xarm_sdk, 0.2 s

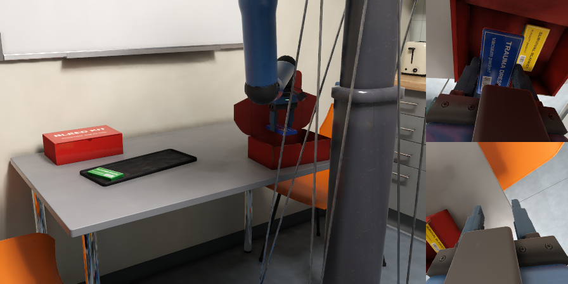R 453 -411 876, 26 -4 -97, -16 -99 0, 50. L 377 -66 862, 7 0 -100, 5 -100 1, 57. Base. Camera -1013 835 1265, 88 -40 -27, -41 -91 0
right.set_servo_cartesian([453.0, -410.7, 875.9, 179.9, -15.2, -9.1])
right.set_gripper_position(450)
left.set_servo_cartesian([377.4, -66.5, 862.3, 179.7, -4.1, 2.7])
left.set_gripper_position(519)
base.move(0.0, 0.0, 0.0)

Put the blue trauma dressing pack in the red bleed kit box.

right.set_servo_cartesian([453.3, -410.8, 875.7, 179.9, -15.1, -9.1])
left.set_servo_cartesian([381.2, -66.5, 846.0, 179.7, -4.1, 2.7])
left.set_gripper_position(466)
base.move(0.1, 0.1, 0.0)
